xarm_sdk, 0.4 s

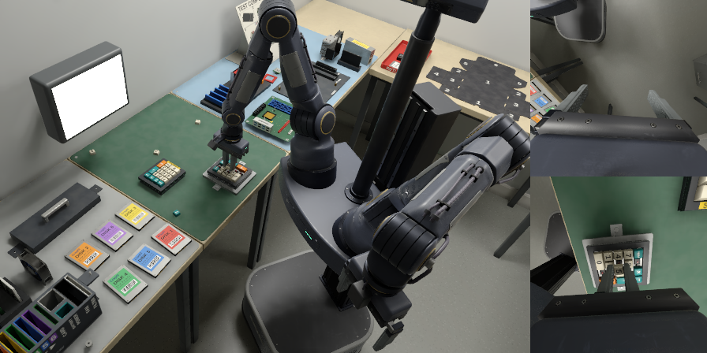R 284 -297 62, 0 0 -100, 54 -84 0, 17. L 327 412 357, 0 0 -100, 0 100 0, 110. Base. Camera 707 623 1054, -37 -60 -71, -90 42 11
right.set_servo_cartesian([284.5, -296.9, 62.0, 180.0, -0.2, 32.5])
right.set_gripper_position(134)
left.set_servo_cartesian([326.6, 412.4, 357.1, -179.9, -0.1, -180.0])
left.set_gripper_position(850)
base.move(0.0, 0.0, 0.0)

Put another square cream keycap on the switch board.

right.set_servo_cartesian([285.1, -297.2, 54.8, 180.0, -0.2, 32.5])
right.set_gripper_position(100)
left.set_servo_cartesian([326.5, 412.2, 357.2, -179.9, -0.1, -180.0])
